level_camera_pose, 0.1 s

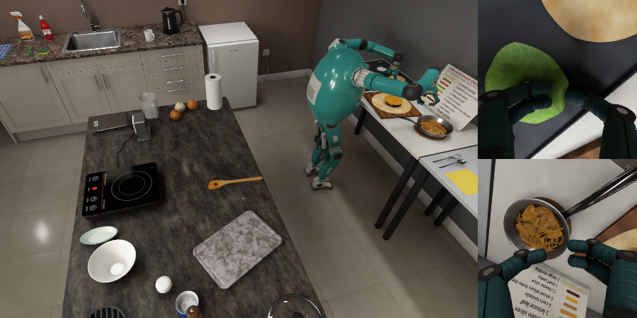R 1213 1100 1662, 21 98 -3, -72 17 67, 26, tips 0 -22 129, 12 21 131, -12 21 131. L 1236 1288 2256, -1 100 1, 78 2 -62, 15, tips 0 18 129, 12 -14 130, -12 -14 130. Base. Camera 2151, 0 69 72, 100 0 0
R803775665521598497428517567026t500500500i500500500m500500500 L809822814499600501578502438015t500500500i500500500m500500500 B500500500

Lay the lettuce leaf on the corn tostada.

Ri500500499 L809822814498600501578502438008t500496500i500505500m500504500
